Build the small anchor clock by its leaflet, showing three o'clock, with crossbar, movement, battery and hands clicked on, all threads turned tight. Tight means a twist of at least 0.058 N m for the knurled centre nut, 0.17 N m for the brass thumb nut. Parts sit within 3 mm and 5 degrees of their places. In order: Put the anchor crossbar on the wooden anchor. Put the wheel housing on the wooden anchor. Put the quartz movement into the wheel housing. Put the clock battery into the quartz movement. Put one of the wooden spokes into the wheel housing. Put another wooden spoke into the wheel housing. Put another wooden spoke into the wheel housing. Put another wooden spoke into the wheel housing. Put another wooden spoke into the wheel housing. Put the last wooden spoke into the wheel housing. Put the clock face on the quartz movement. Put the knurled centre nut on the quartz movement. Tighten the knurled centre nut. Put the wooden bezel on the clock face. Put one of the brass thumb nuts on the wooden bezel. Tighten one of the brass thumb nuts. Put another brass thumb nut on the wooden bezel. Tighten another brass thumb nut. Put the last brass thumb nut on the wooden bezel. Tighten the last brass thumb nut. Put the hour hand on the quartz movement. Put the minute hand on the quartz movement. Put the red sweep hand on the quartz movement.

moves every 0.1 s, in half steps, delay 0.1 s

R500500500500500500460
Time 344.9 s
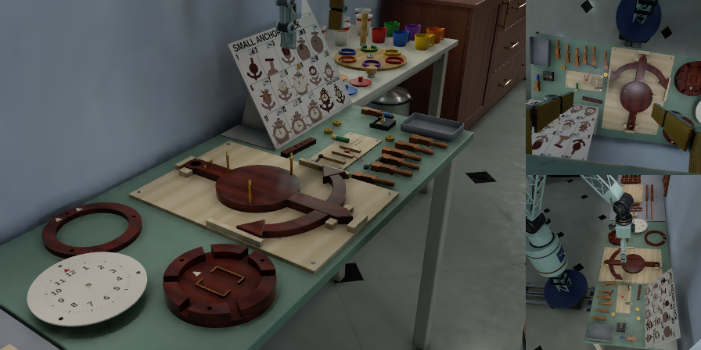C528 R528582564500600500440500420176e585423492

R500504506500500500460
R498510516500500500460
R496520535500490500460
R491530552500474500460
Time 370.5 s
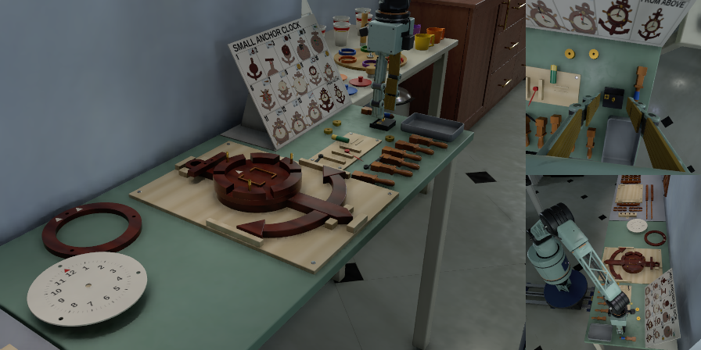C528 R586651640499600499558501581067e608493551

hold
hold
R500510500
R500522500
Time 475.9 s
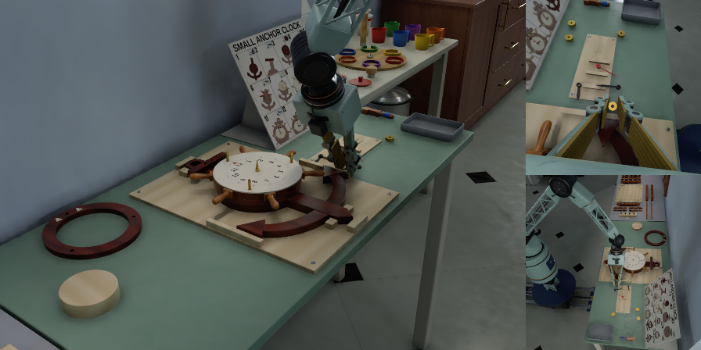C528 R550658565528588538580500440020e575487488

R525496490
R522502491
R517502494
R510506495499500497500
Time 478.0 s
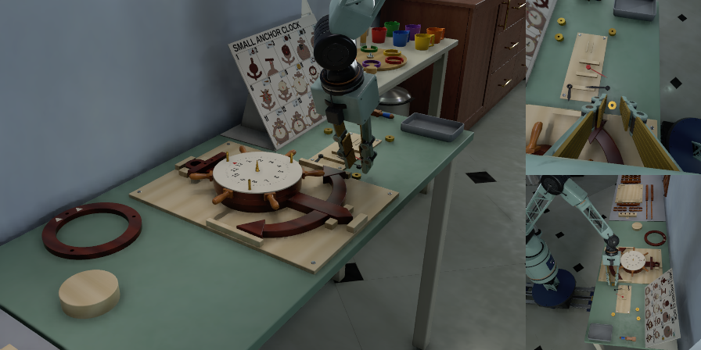C528 R556654562522593529580500439034e584480488

R497486501470500523500
R497486501468500522500
R497486501471500521500
R499488502476500519500
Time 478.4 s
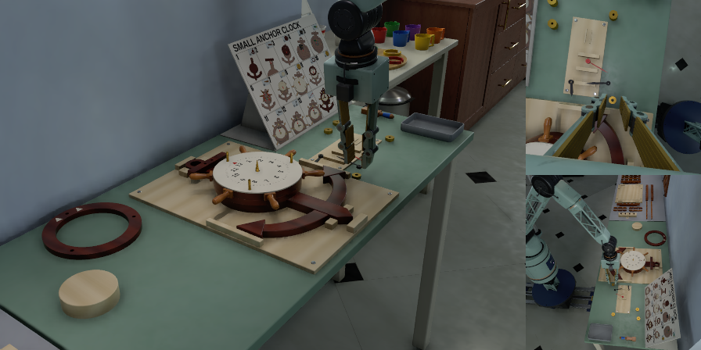C528 R556651562507599509580499440034e595477493

R499490502486498514500
hold
hold
hold
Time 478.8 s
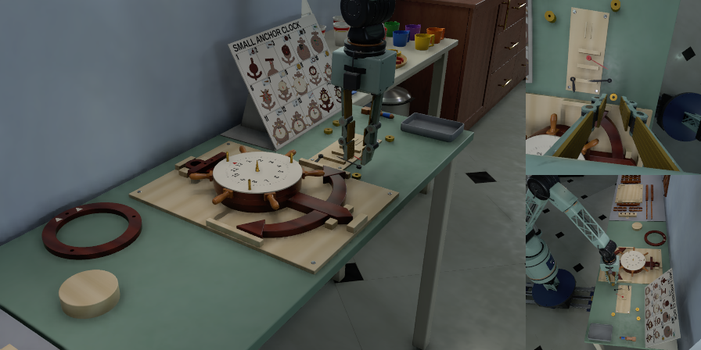C528 R556649562500600501580500440034e601476497

R500512500
R498524499
R498534499
R501536498
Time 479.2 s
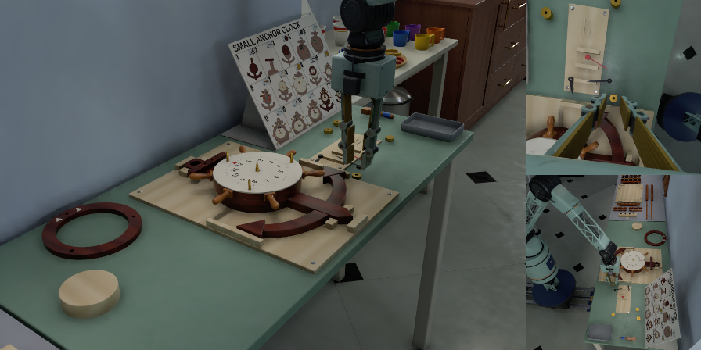C528 R556653562500600500580500440034e600478498

R501532498
R500524500
R499516502
R500516500
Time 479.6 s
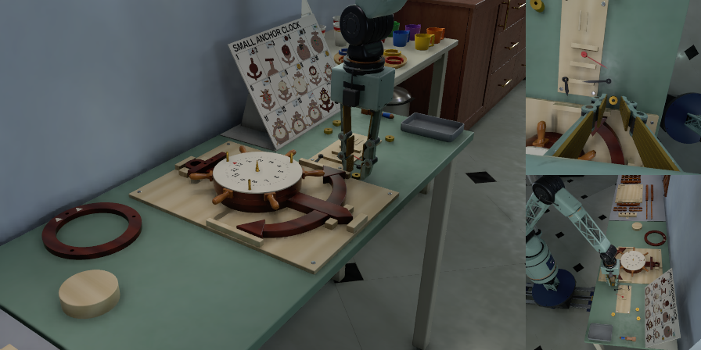C528 R556659562500600500580500440034e598482501

hold
R500502500
hold
R500500500500500500466
R500500500
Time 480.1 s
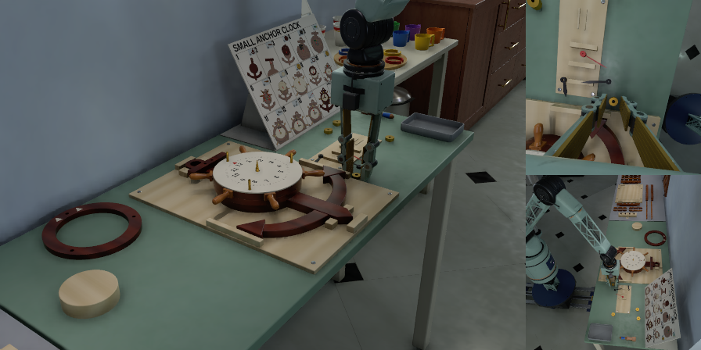C528 R556661562500600501580500440034e598483502

hold
hold
hold
hold
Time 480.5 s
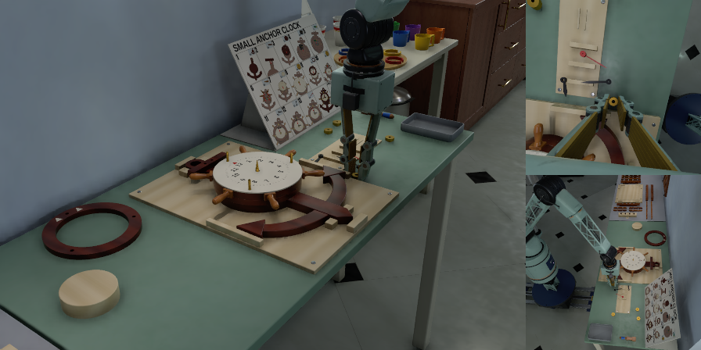C528 R556661562500600500580500440021e598483502

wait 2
R500488500
R500472500
R496446499498496499500
R487426495498486499500
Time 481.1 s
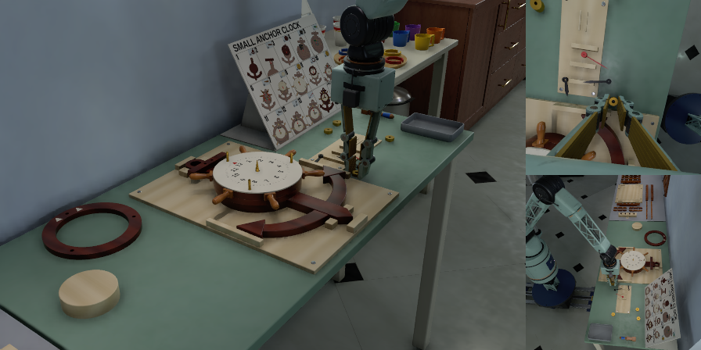C528 R556658562500600501580501440021e599481501

R463412486498464499500
R438416479501442498500
R412434471499430497500
R394456464498424499500
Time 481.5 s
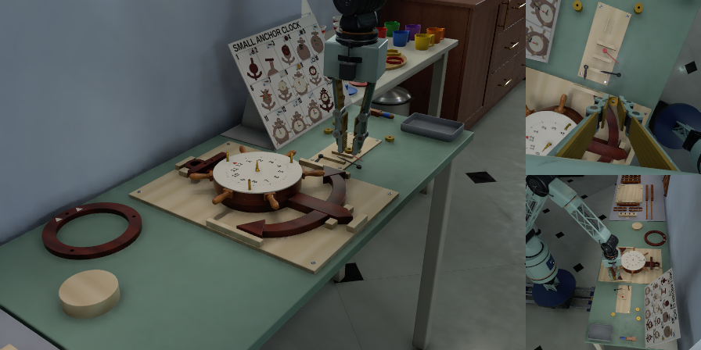C528 R549640559500600501593501463021e600473491

R382476462498422499500
R381486459499422502500
R383490460499424504500
R388492462499428504500
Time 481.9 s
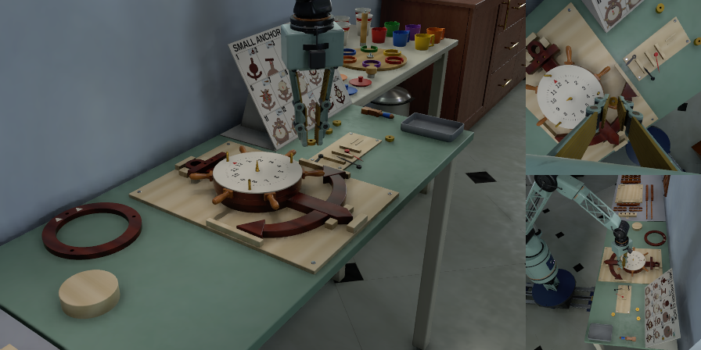C528 R524633551502600501598498520021e588475485

R398496466499442504500
R412500471499460504500
R437512480499478504500
R458522486499490504500
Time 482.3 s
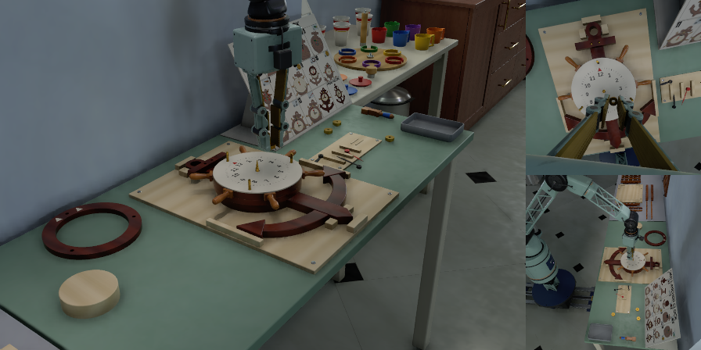C528 R503632544502600500580498559021e576481481

R481524495
R494520498
R500510500
hold
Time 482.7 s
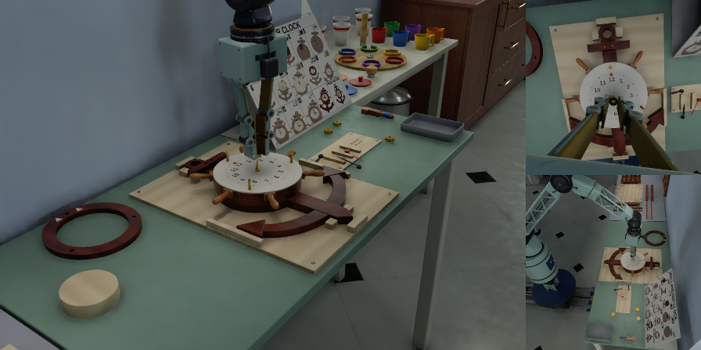C528 R497636542501600500578500563021e572485481

hold
R502502501
R504506501
R504512500
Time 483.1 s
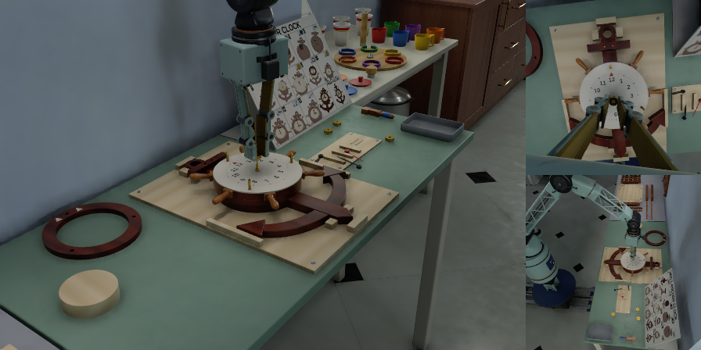C528 R497636542500600500578500563021e572485481

R503518499
R500522500
R499522502
R500518500
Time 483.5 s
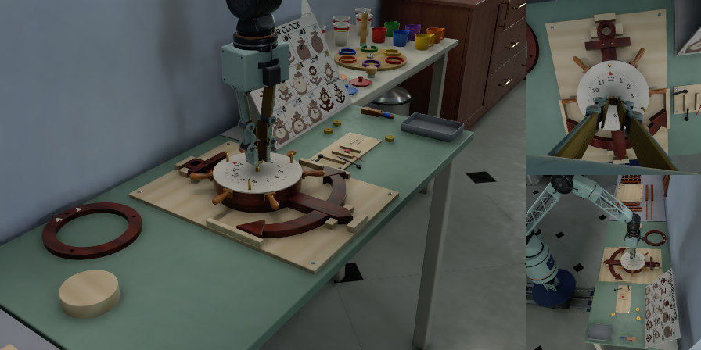C528 R498640542500600500578500563021e571486482

R500516500502500501500
R500514500
R500514500
hold
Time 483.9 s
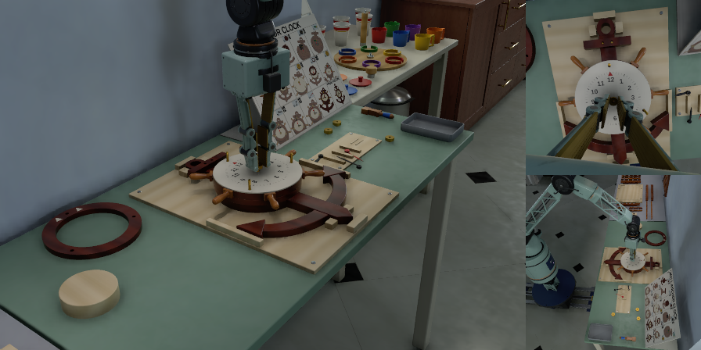C528 R498643542500600501578500563021e571487482

R500514500
hold
hold
R501502498500534500500
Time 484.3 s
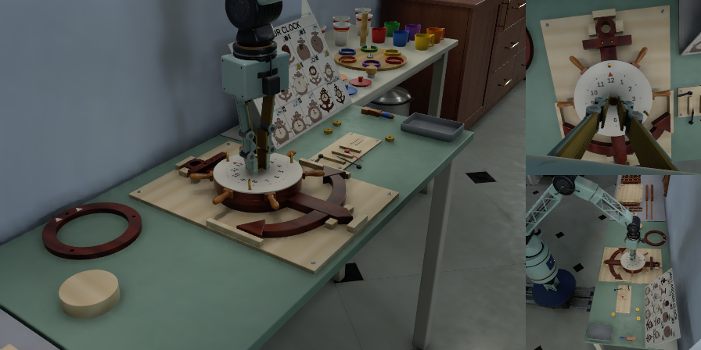C528 R497644542500600500578500563020e570488483

R501502498500570500500
R503502499500582500500
R503502499500580500500
R503502499500580500500
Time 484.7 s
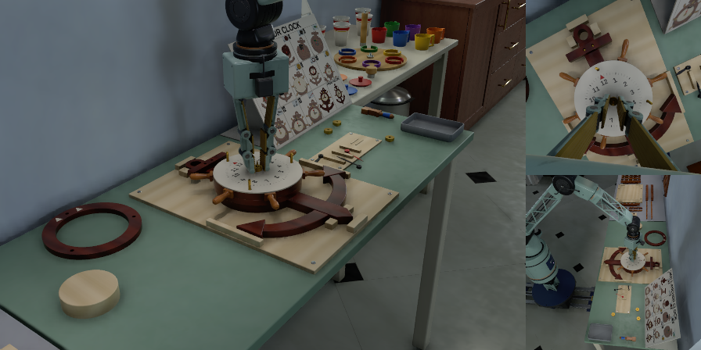C528 R497644542500600501596500526020e570488483

R502502501500582500500
R502502501497582501500
R503502499499582502500
R503502499500582500500
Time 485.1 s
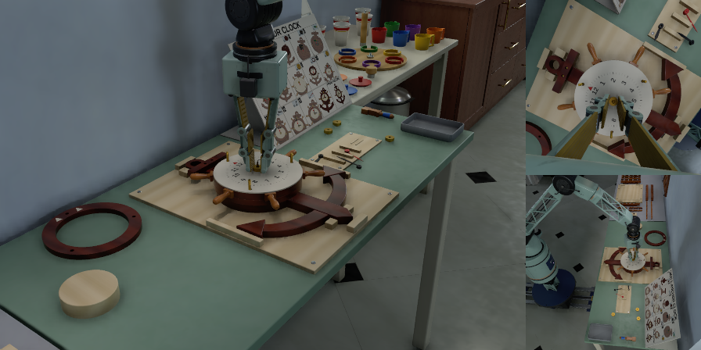C528 R497644542500600500594500466020e570488483

R503502499501580498500
R502502501498580499500
R503502499500580500500
R503502499500582500500
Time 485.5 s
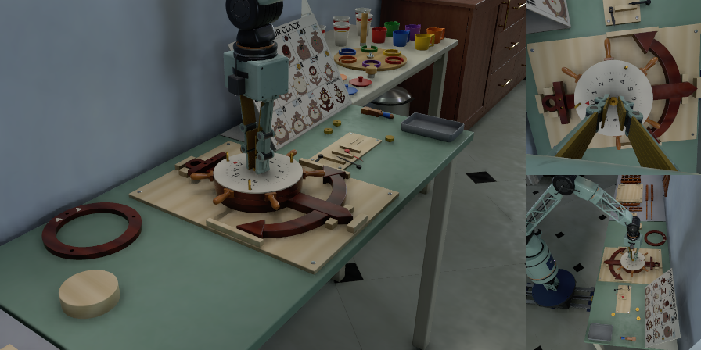C528 R497644542500600500557501418020e570488483

R501502498500582500500
R503502499498580499500
R503502499498580499500
R503502499500582500500
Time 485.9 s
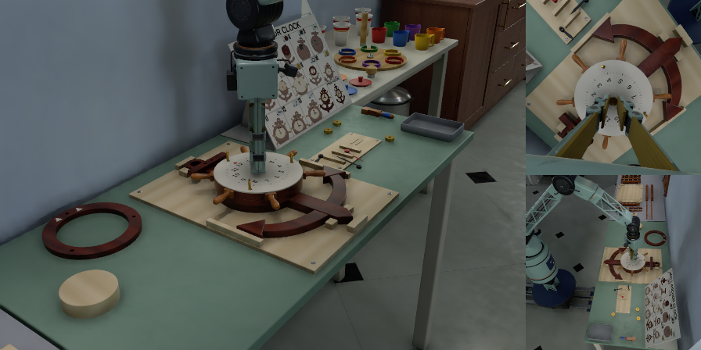C528 R497644542500600501498501400020e570488483

R501502498500582500500
R501502498498580499500
R501502498498580499500
R501500498500582500500
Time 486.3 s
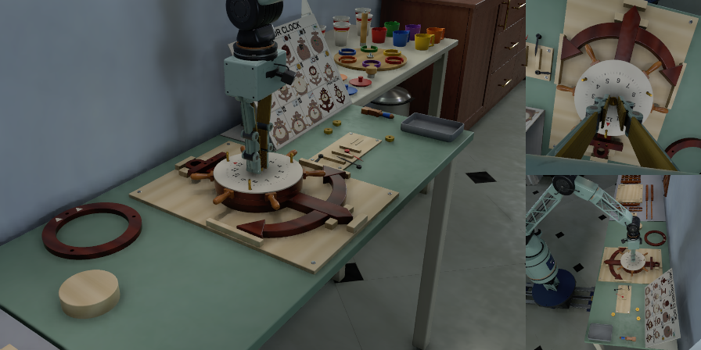C528 R497644543500600501441500419020e570488483

R501500496499582502500
R501500496499580502500
R501500498498580499500
R501500498498580499500
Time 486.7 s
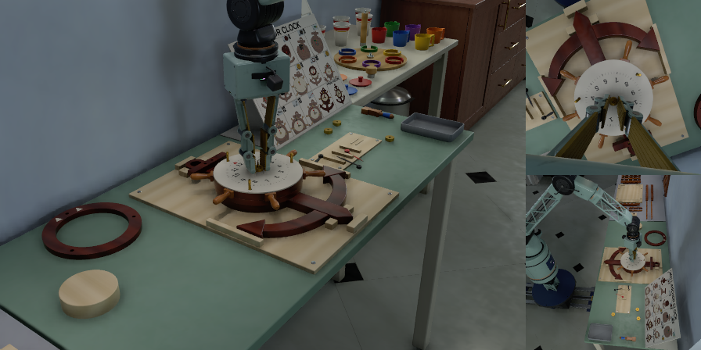C528 R497644543499600501405500469020e570487483

R501500498498580499500
R501500498499582502500
R501500498500582500500
R499500497500580500500
